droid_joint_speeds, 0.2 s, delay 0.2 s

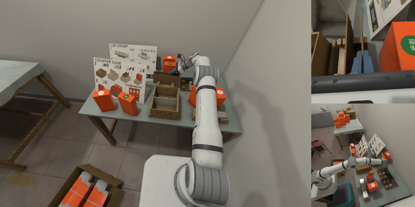R joints 5 69 46 52 75 -111, 808 110 137, 5 76 -65, 100 -5 2, 2. Torso joints 485. Base. Camera -1 156 750, 62 5 -78, 8 -100 0

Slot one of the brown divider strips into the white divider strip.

[-0.02, -0.43, 0.31, -0.03, -0.18, 0.24, 1.00, 0.000, 0.000, 0.000, 0.00]
